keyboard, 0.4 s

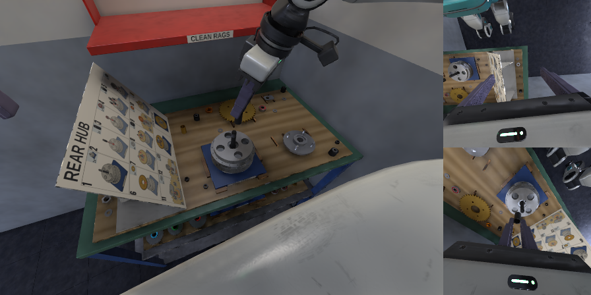R 44 269 337, -26 95 16, -52 1 -85, 19. L -321 118 129, 0 100 0, -91 0 -40, 128. Base. Head -24 52. Camera 500, 0 79 62, 100 0 0

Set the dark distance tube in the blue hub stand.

R> a9 f19 s10 x19
